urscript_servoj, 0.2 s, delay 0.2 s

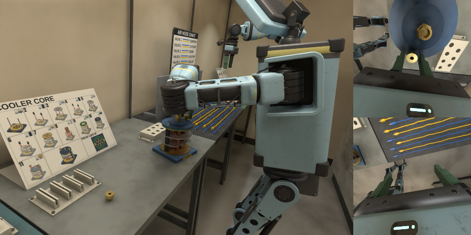R joints 4 128 21 114 129 -85 31, 339 -369 406, 0 0 -100, 0 -100 0, 110. L joints 85 26 -77 108 80 -100 164, 397 76 180, -1 -1 -100, 99 -11 -1, 35. Torso joints 508. Base. Camera 26 965 493, 41 -86 -32, -89 -45 9
servoj([0.0665, 2.2317, 0.3653, 1.9824, 2.2552, -1.4913, 0.5472]) # right
rq_move(0) # right
servoj([1.4905, 0.4507, -1.3403, 1.8898, 1.3989, -1.7480, 2.8541]) # left
rq_move(175) # left
set_torso([0.508])
set_base([0.000, 0.000, 0.0000])

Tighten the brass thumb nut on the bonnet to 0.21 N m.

servoj([0.0655, 2.2321, 0.3656, 1.9819, 2.2554, -1.4910, 0.5469]) # right
servoj([1.5241, 0.4582, -1.3806, 1.8931, 1.4182, -1.7133, 2.2622]) # left
rq_move(223) # left
set_base([0.000, 0.000, -0.0001])
